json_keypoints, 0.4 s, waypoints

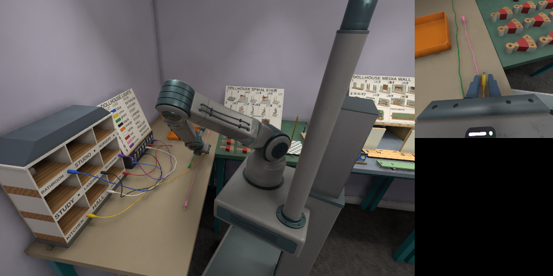R 427 -126 828, 13 -68 -72, -98 -19 0, 19. Base. Camera -57 652 1426, 45 -75 -49, -86 -52 2
{"arm": {"points": [410.7, -44.0, 914.8, 445.9, -122.0, 828.3, 407.4, -129.6, 828.4]}, "base": [0.0, 0.0, 0.000]}

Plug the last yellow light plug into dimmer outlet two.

{"arm": {"points": [410.6, -44.4, 904.9, 446.0, -122.2, 818.4, 407.5, -129.8, 818.4]}}
